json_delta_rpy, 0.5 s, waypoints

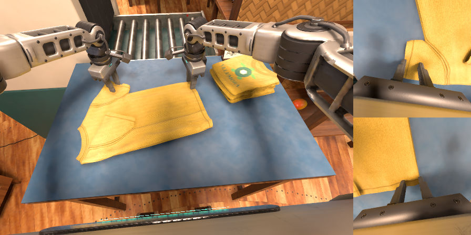R 572 -105 15, 0 0 -100, 98 20 0, 33. L 581 200 14, 1 0 -100, -93 36 -1, 31. Base. Head -5 57. Camera 108 -6 479, 54 -5 -84, -9 -100 0

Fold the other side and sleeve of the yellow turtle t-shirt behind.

{"right": {"position": {"x": -5.0, "y": -1.2, "z": -3.5}, "rotation": {"roll": 0.0, "pitch": 0.2, "yaw": 0.0}, "grip": 0.19}, "left": {"position": {"x": -4.9, "y": 2.1, "z": -4.6}, "grip": 0.19}, "head": {"pan": 0.1, "tilt": 0.0}}
